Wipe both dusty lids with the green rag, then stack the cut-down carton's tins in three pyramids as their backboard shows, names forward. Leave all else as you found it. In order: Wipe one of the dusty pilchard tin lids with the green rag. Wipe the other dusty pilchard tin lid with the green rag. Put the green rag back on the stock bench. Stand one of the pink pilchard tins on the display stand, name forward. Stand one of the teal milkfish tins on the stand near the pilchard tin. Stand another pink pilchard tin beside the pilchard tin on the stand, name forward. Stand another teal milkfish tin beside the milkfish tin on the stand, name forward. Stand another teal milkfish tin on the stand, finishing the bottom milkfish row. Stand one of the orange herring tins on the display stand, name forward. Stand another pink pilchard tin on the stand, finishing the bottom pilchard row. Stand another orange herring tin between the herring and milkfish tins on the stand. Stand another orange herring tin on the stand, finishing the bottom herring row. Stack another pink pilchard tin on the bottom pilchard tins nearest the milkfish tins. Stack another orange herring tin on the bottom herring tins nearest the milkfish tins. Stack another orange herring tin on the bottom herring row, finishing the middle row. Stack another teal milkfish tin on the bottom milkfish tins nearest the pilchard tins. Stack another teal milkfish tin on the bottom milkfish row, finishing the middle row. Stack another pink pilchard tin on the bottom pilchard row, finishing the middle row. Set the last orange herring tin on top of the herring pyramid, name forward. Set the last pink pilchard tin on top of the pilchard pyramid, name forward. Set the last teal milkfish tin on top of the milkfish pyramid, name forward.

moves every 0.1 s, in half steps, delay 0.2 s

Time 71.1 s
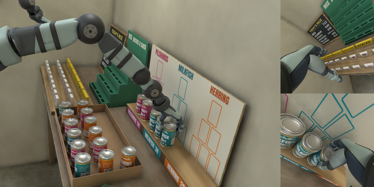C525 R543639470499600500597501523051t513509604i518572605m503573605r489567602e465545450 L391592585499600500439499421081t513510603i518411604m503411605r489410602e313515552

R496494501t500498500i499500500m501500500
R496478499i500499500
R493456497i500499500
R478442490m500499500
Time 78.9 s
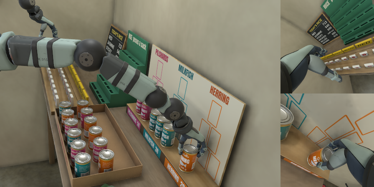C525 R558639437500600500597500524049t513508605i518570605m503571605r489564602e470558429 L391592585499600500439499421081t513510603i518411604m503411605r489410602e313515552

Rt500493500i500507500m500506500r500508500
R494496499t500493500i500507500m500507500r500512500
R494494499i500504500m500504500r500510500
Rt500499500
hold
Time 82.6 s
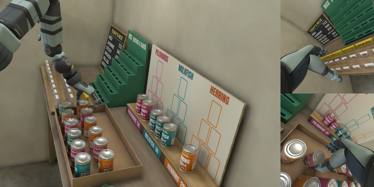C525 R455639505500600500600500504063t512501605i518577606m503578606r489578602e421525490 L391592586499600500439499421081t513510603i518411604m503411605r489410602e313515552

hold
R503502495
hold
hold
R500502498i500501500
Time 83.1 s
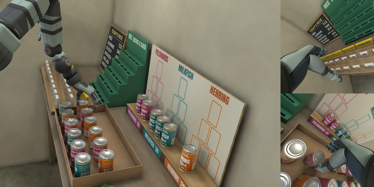C525 R456639505500600500600500504063t512501605i518577606m503578606r489578602e422525490 L391592586499600500439499421081t513510603i518411604m503411605r489410602e313515552

R502514498t500503500i500497500m500496500r500497500
R502526498t500504500i500496500m500495500r500496500
R502534498t500504500m500495500r500496500
R502538498t500504500i500496500m500495500r500495500
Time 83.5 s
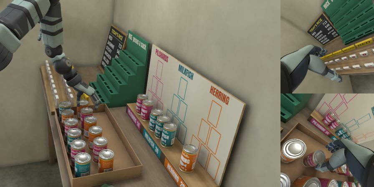C525 R456641504500600500600500504062t512502605i518577606m503577606r489577602e422527491 L391592586499600500439499421081t513510603i518411604m503411605r489410602e313515552

R500536498t500504500i500496500m500495500r500495500
R500530498t500499500i500496500m500495500r500495500
R500518498i500496500m500495500r500495500
Ri500495500m500495500r500495500
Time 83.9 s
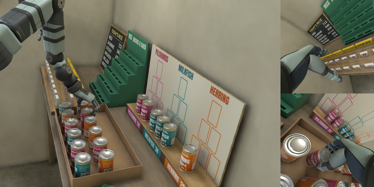C525 R456648504500600500600500504052t513506605i518571606m503570606r489571602e424534495 L391593586499600500439499421081t513510603i518411604m503411605r489410602e313515552

Ri500495500m500499500r500495500
Ri500495500r500495500
Rt500506500i500498499m500498499r500496500
Rt501515499i499494499m500495499
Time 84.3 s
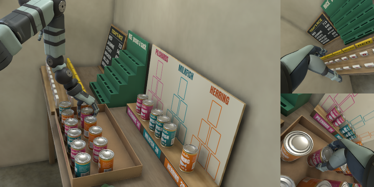C525 R456651504500600500600500504050t512504605i518567606m503566606r489565602e424536496 L391593586499600500439499421081t513510603i518411604m503411605r489410602e313515552

Rt501524497i499489498m500493498
Rt502524497i499487498m500493498
R500498500t501524496i500485497m500490498r500498500
Rr500497500
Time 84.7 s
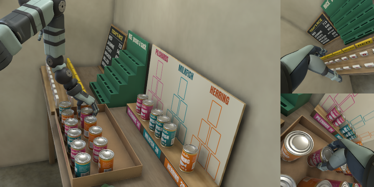C525 R456651504500600500600500504047t513507604i518566605m503566605r489561602e424536496 L391592586499600500439499421081t513510603i518411604m503411605r489410602e313515552

hold
Rm501491498
hold
R500494498
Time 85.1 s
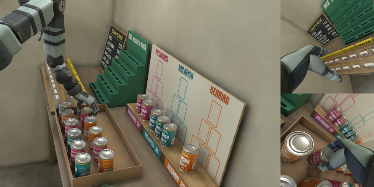C525 R456651505500600500600500504046t513507604i518566605m503565605r489559602e424536496 L391593586499600500439499421081t513510603i518411604m503411605r489410602e313515552

R499476496
R500454498
R507430503500498500500
R516416511498492500500
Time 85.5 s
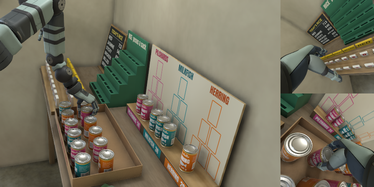C525 R456648505500600500600500504046t512507604i518566605m503565605r489559602e424534495 L391593586499600500439499421081t513510603i518411604m503411605r489410602e313515552

R543434532498482500500
R567464554500474500500
R584488565500470502500
R587496569500468500500
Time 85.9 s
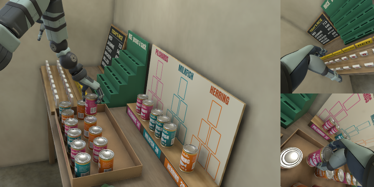C525 R462634510500600499599500513046t512507604i518566605m503565605r489559602e423522487 L390592585499600500439499421081t513510603i518411604m503411605r489410602e313515552

R586498567500466500500
R584496565500466500500
R583496563500468500500
R583498561502470500500
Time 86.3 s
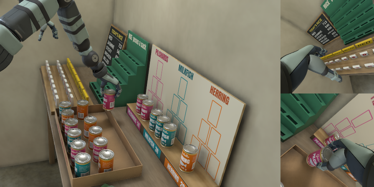C525 R481634525499600499594501535046t512507604i518566605m503565605r489559602e433526484 L391593586499600500439499421081t513510603i518411604m503411605r489410602e313515552

R582502554502476500500
R575504543500484498500
R559504529500492498500
R538500519502496500500
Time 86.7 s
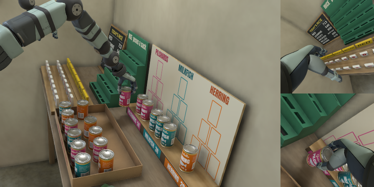C525 R499634537499600499585501552046t512507604i518566605m503565605r489559602e442536484 L391592586499600500439499421081t513510603i518411604m503411605r489410602e313515552

R520498508
R509496502
hold
hold
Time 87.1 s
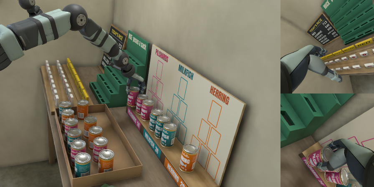C525 R506635541499600499584501555046t512507604i518566605m503565605r489559602e446544484 L391592586499600500439499421081t513510603i518411604m503411605r489410602e313515552

hold
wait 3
R496496499
hold
hold
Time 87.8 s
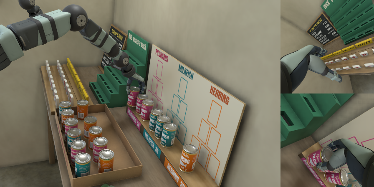C525 R507635541500600500584501555046t512507604i518566605m503565605r489559602e446544484 L391592586499600500439499421081t513510603i518411604m503411605r489410602e313515552

hold
R511498502
R520502508
R522508510500500498500
R518512507
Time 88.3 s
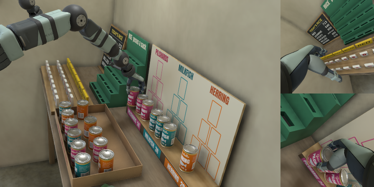C525 R507635542500600500584500555046t512507604i518566605m503565605r489559602e446545485 L391592586499600500439499421081t513510603i518411604m503411605r489410602e313515552

R509512504
R502512502
R498506498
hold
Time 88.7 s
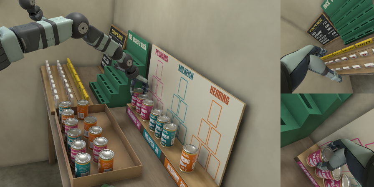C525 R512638544500600499584500554046t512507604i518566605m503565605r489559602e447552486 L391593586499600500439499421081t513510603i518411604m503411605r489410602e313515552

hold
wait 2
R498500498
R498502498
R498504498502500502500t502524497
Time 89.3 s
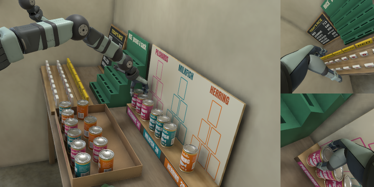C525 R512639544500600500584500554046t512507604i518566605m503565605r489559602e448553486 L391592586499600500439499421081t513510603i518411604m503411605r489410602e313515552

R497496496500500500500
hold
hold
hold
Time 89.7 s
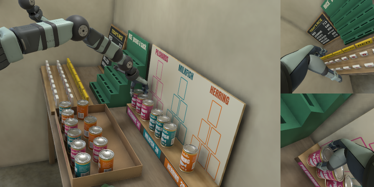C525 R511640544500600500584500554046t513507604i518566605m503565605r489559602e448553486 L391592586499600500439499421081t513510603i518411604m503411605r489410602e313515552

hold
hold
Rt501515499i499491499m500494499
R498494498t500503500i500499500m500499500
Rt500499500i500501500m500501500r500501500
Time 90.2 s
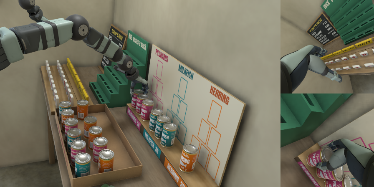C525 R511640544500600499584500554046t513507604i518566605m503565605r489559602e448553486 L391592586499600500439499421081t513510603i518411604m503411605r489410602e313515552

hold
Ri500501500m500501500r500502500
Rt500499500i500501500m500501500r500502500
Rt500496500i500504500m500504500r500505500
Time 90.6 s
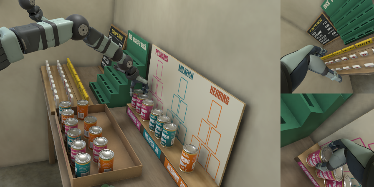C525 R511639544500600500584500554050t513505604i518567605m503567605r489559603e448553486 L391592586499600500439499421081t513510603i518411604m503411605r489410602e313515552

Rt500494500i500508500m500509500r500510500
Ri500509500m500510500r500512500
Rt500499500r500513500
Rt500502500
R499480496
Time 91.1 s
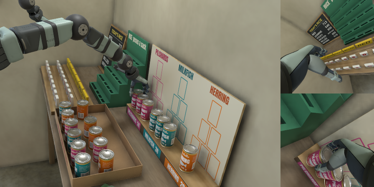C525 R511639544500600500584500554063t513499604i518575605m503575606r489569603e447552486 L391592586499600500439499421081t513510603i518411604m503411605r489410602e313515552

R497458496i499500500
R479442488502502500500
R455440478
R427458469500516502500
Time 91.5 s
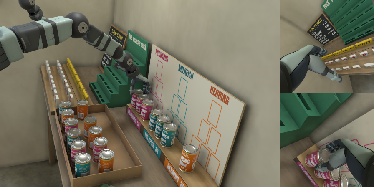C525 R512635544500600500584500554064t513501604i518577605m503578606r489578603e447549485 L391593586499600500439499421081t513510603i518411604m503411605r489410602e313515552

R405486461500536502500
R393506462500552500500
R391514464500560500500
R392518466500566500500
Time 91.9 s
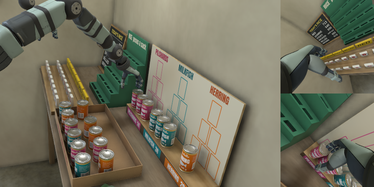C525 R498627538500600501590500544064t513501604i517577605m503578606r489578603e440533484 L391592585499600500439499421081t513510603i518411604m503411605r489410602e313515552

R393522464500568500500
R393522464500568500500
R394522466500568502500
R398520467500558502500
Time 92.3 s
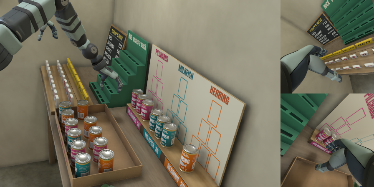C525 R475631531500600501600500499063t513501604i517577605m503578606r489578603e427530491 L391593586499600500439499421081t513510603i518411604m503411605r489410602e313515552

R405520470500546502500
R430524477500530500500e495524515
R460526485500514500500e507530513
R484522491
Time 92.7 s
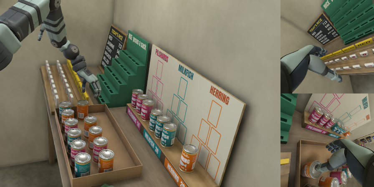C525 R456634525500600501593500462063t513501604i517577605m503578606r489578603e419532496 L390593586499600500439499421081t513510603i518411604m503411605r489410602e313515552

R493512495
hold
hold
hold
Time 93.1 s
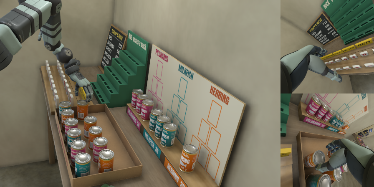C525 R448639522500600501588500453063t513501604i517577605m503578606r489578603e420536497 L391593586499600500439499421081t513510603i518411604m503411605r489410602e313515552

hold
hold
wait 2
R502500498
hold
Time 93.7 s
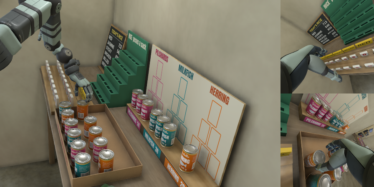C525 R448639523500600501588500453063t513501604i517577605m503578606r489578603e420536497 L391593586499600500439499421081t513510603i518411604m503411605r489410602e313515552

R501500496
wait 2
R500512500t500503500i500497500m500498500r500498500
R500526500500502500500t500505500i500495500m500495500r500496500
R500536500t500505500i500495500
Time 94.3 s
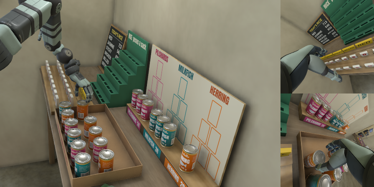C525 R448640522500600501588501453063t513501604i517577605m503578606r489578603e420536497 L391593586499600500439499421081t513510603i518411604m503411605r489410602e313515552

R502538498t500505500i500495500m500495500r500496500e511540512
R500536498t500505500i500495500m500495500r500496500e518542509
R499530496t500504500i500495500m500495500r500496500e514538508
R501516496t500504500i500495500m500495500r500496500
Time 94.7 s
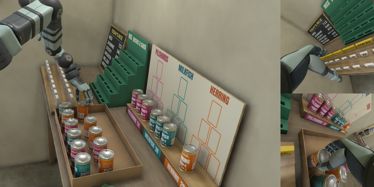C525 R448646523500600500588500453053t513506604i517572605m503573606r489574603e421542500 L391593586499600500439499421081t513510603i518411604m503411605r489410602e313515552

Rt500501500i500499500m500499500r500495500
Rt500510500i500496500m500498500r500494500
Rt501519498i500492499m500496499
R500500498t501525495i500488498m500494498
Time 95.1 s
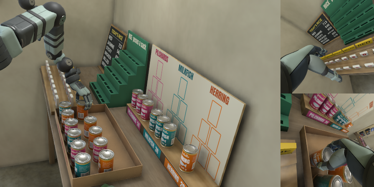C525 R448650523500600500588501452048t513508605i517568605m503569606r489568603e423546500 L391593586499600500439499421081t513510603i518411604m503411605r489410602e313515552

Rm500493498
R499496496t501524495i500486498m501491498r500496499
R501476496r500495499
R502450498t501523496
R500418498500496500500i499486498
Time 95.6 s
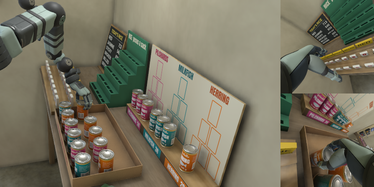C525 R448650523500600500588501453045t513511604i518568605m503570605r489565603e423546500 L391593586499600500439499421081t513510603i518411604m503411605r489410602e313515552

R501398494498494500500
R516396479500488500500
R537410460500482500500
R564444439500474500500
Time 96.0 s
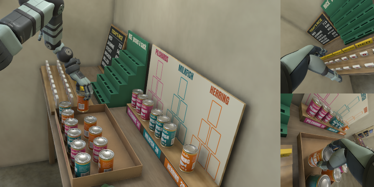C525 R449635523500600500589500455045t513510605i518567605m504569605r489563602e422534496 L391593586499600500439499421081t513510603i518411604m503411605r489410602e313515552

R579476424498468500500
R586496416498466500500
R586498416500466500500
R584498417500466500500
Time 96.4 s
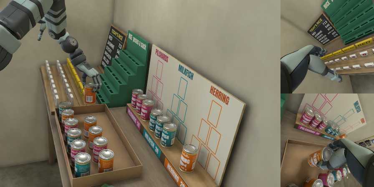C525 R460623512500600500596500472045t514510605i518567605m504569605r489563602e429520482 L390592586499600500439499421081t513510603i518411604m503411605r489410602e313515552

R582498417500464500500
R582498417500464500500e567500383
R584498417498464500500
R584498417498464500500
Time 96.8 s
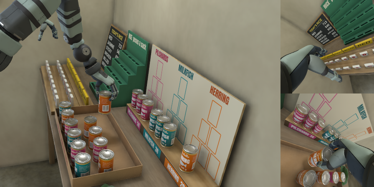C525 R476623497500600500600500493045t514510605i518567605m504569605r489563602e443516463 L391593586499600500439499421081t513510603i518411604m503411605r489410602e313515552

R584498419500464500500
R582496419500464500500t500524495m500492499r501497499
R580496419500462500500
R580496419500462498500e506526424
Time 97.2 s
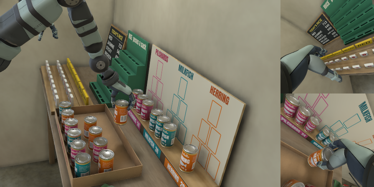C525 R497623478500600500598500522045t514510605i518567605m504569605r489563602e453518435 L391592585499600500439499421081t513510603i518411604m503411605r489410602e313515552

R582496419500464498500e506516466
R584494419498464498500e512516500
R583496423498464498500e521530502
R585504433500470498500e533556492
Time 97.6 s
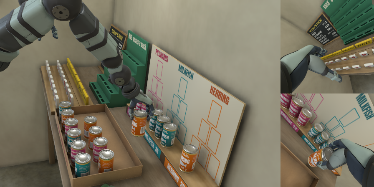C525 R515623461500600500589500547045t513510605i518567605m503569605r490563602e454523417 L391592585499600500439499421081t513510603i518411604m503411605r489410602e313515552

R587516445500476500500
R584536472500482500500
R573548500500488498500
R553544512
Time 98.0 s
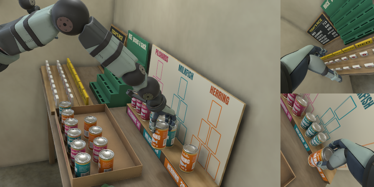C525 R533625446499600499576501565045t513510605i518567605m503569605r490563602e461534416 L391592586499600500439499421081t513510603i518411604m503411605r489410602e313515552

R533528514
R514512511
R503502504
R498498500
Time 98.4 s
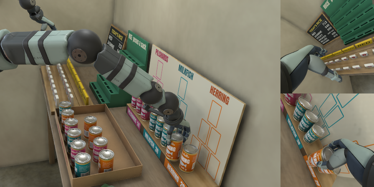C525 R546635447500600499572501569045t513510605i518567605m503569605r490563602e468551420 L391593586499600500439499421081t513510603i518411604m503411605r489410602e313515553

hold
hold
hold
hold
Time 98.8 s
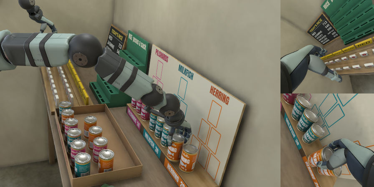C525 R547636447500600499573500569045t513510605i518567605m503569605r490563602e468553421 L391592585499600500439499421081t513510603i518411604m503411605r489410602e313515552

hold
R494494499
R492492502
R492492502t499524495r501498500
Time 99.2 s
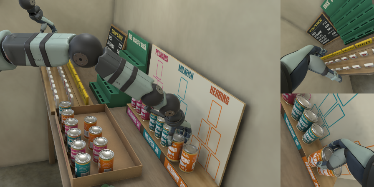C525 R547636447500600499573500569045t513510605i518567605m503569605r490563602e468553421 L391592585499600500439499421081t513510603i518411604m503411605r489410602e313515552

hold
hold
hold
R507498505502508500500
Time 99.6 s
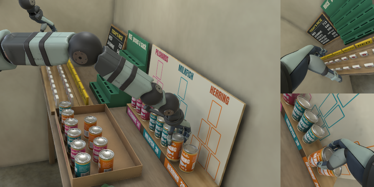C525 R547635448500600499573500569045t513510605i518567605m503569606r490564602e468552421 L391592585499600500439499421081t513510603i518411604m503411605r489410602e313515552

R516500511502518500500
R519504513500518500500
R516508509500514500500
R507510505502508500500
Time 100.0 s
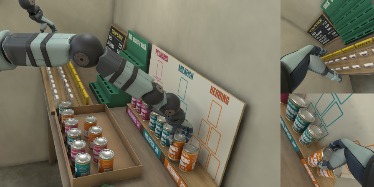C525 R549636449500600500577500564045t512510604i518567605m503569606r490564602e468553422 L391592585499600500439499421081t513510603i518411604m503411605r489410602e313515552

R500510500
R496504499500502498500
hold
hold
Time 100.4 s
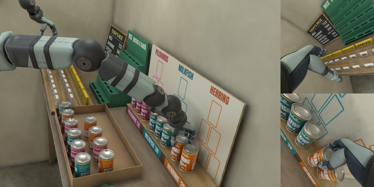C525 R551639450500600501581500559045t512510604i518567605m503569606r490564602e469557424 L391592585499600500439499421081t513510603i518411604m503411605r489410602e313515552

hold
Rt501518497i499490499m500494499r500498500
R496496501t500506500i500497500m500498500r500499500
Rt500499500i500501500m500501500r500501500
hold
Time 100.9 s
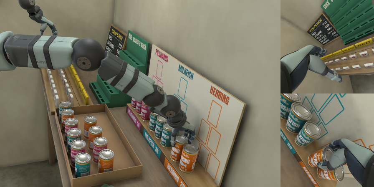C525 R551639450500600500581500558046t512510604i518567605m503569606r490564602e469557425 L391592585499600500439499421081t513510603i518411604m503411605r489410602e313515552

R496496499i500501500m500501500r500501500
Rt500501500i500501500m500501500r500502500
Rt500498500i500503500m500503500r500504500
Rt500493500i500507500m500506500r500509500
Rt500492500i500508500m500507500r500511500
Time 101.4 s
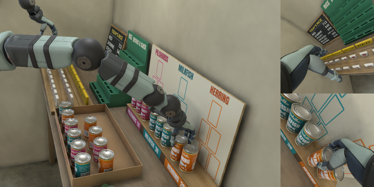C525 R551638450500600500581500558049t512508604i518569605m503571606r490566602e469557425 L391592585499600500439499421081t513510603i518411604m503411605r489410602e313515552

Rt500495500
R498492498m500502500
R498474498t501500500
R491456498
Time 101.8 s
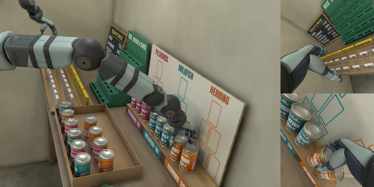C525 R551638450500600500581500558064t512500605i518577605m503578606r490577603e469557425 L391592585499600500439499421081t513510603i518411604m503411605r489410602e313515552

R474444491t500501500
R453446480500506500500t500501500e475426464
R430462473500520502500e465420454
R411484470500536502500
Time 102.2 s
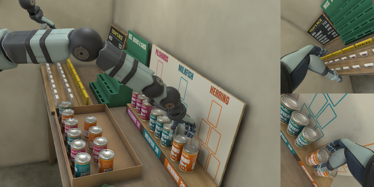C525 R549630449500600500581500558064t513501605i518577605m503578606r490578603e468549422 L391592586499600500439499421081t513510603i518411604m503411605r489410602e313515552

R403500470500550500500
R399510473500562500500e466430513
R398514477500568502500e475436552
R398516479498570500500e484452556
